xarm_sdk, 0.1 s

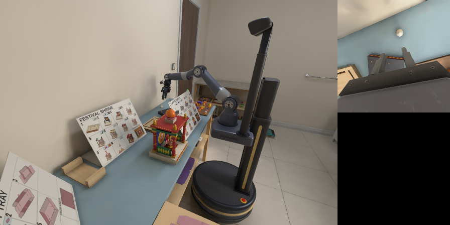R 715 -132 133, 20 0 -98, -5 -100 -1, 44. Base. Camera 33 1280 632, 37 -84 -39, -91 -42 3
arm.set_servo_cartesian([714.6, -132.1, 133.3, -179.6, -11.5, -3.1])
arm.set_gripper_position(337)
base.move(0.0, 0.0, 0.0)

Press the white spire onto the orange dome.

arm.set_servo_cartesian([737.1, -154.7, 98.2, -180.0, -14.8, -0.5])
